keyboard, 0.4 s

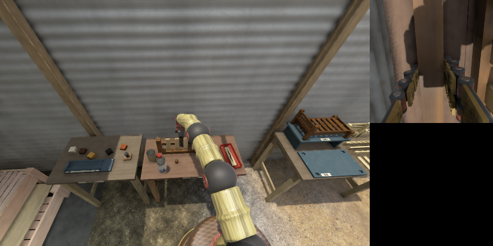R -29 1049 764, 0 100 1, 6 1 -100, 36. Camera 1082, 0 73 68, 100 0 0

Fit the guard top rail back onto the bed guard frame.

> r43 x11
